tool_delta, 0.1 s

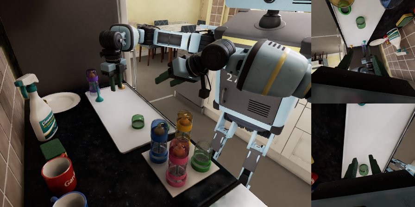R -177 364 752, 1 100 0, 53 0 85, 34. L 38 258 575, -61 61 51, -79 -37 -49, 58. Base. Camera 516, 0 52 86, 100 -1 0

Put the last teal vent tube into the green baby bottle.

R552510508500501515500 L491504510500500500500 B500500500
